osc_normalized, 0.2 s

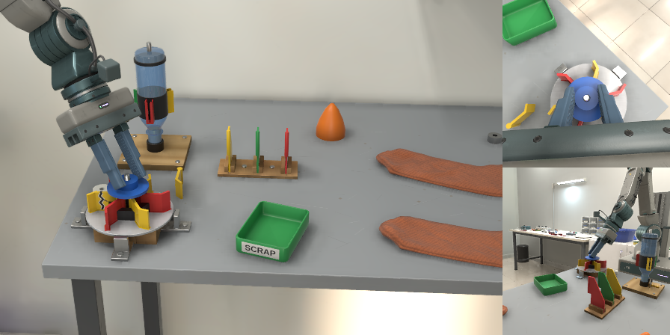R 498 -95 90, 45 -35 -82, -60 -80 0, 29. Camera 751 -1093 678, -6 87 -49, 100 7 0

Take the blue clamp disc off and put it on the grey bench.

[-0.003, 0.000, 0.103, 0.001, 0.004, 0.007, 0.99]
